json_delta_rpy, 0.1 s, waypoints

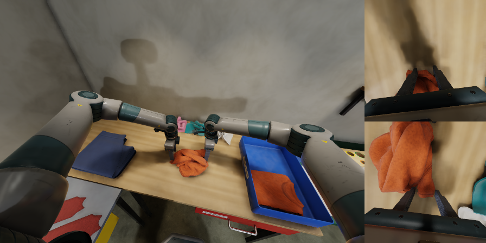R 612 -61 15, 0 0 -100, 100 0 0, 66. L 574 147 14, 0 0 -100, 100 -1 0, 52. Base. Camera 139 14 675, 75 12 -65, 16 -99 0

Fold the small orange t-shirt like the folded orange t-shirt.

{"right": {"position": {"x": -0.1, "y": -0.3, "z": -5.3}, "rotation": {"roll": -0.2, "pitch": -0.3, "yaw": 0.8}}, "left": {"position": {"x": 0.0, "y": -0.1, "z": -3.5}, "rotation": {"roll": -0.1, "pitch": 0.3, "yaw": 0.5}}, "base": {"forward": 0.0, "left": -0.4, "turn_left": 0.0}}
